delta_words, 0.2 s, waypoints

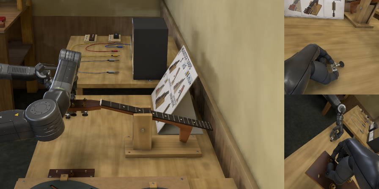R -283 672 1511, 0 100 0, -29 0 96, 6, tips 18 32 107, 18 62 108, 6 43 74, -10 40 66, -22 39 60. L -326 852 1787, 9 72 -69, -99 0 -12, 13, tips 16 -27 125, 15 -67 126, 6 -44 74, -10 -40 66, -21 -39 59. Base. Camera 865, 1 39 92, 100 -2 0

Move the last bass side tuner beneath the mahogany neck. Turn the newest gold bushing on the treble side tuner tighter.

R left 2 away 1 ccw 32 close 3t500503500i500497500m500500500r500500500l500500500 L right 0 tipaway 0 close 13t499496500i500506500m500500500r500500500l500500500 B500500500
